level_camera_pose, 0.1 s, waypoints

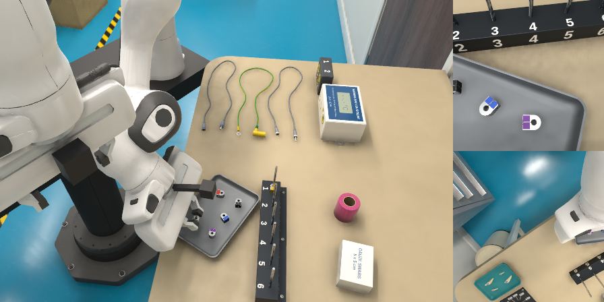R -193 380 292, 0 100 0, 67 0 74, 80. L -63 671 412, 60 79 -15, -25 0 -97, 17. Camera 725, 0 75 66, 100 0 0
R452595323500600500567500574080 L484668353560579485475500403017

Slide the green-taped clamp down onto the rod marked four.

L506653347560579485476500403000
